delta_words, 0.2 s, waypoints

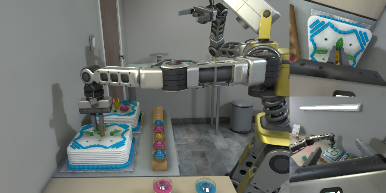R 206 -16 1121, -84 9 -53, -54 -27 80, 110. L -190 373 780, 1 100 0, -100 1 4, 12. Base. Camera 1344, -2 31 95, 100 5 0

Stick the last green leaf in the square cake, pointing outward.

L down 1 close 2
